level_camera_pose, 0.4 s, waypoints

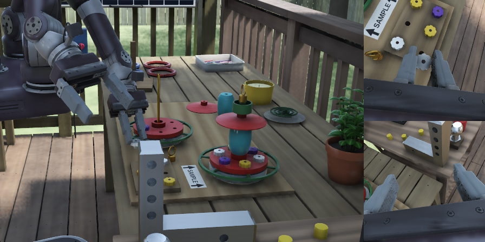R -136 297 885, 64 55 -53, -65 3 -76, 94. L -106 467 1156, 28 72 -64, -92 0 -40, 27. Camera 557, 1 34 94, 100 -2 0
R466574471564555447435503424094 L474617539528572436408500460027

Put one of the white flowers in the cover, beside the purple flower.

L473610573549572450429500430015
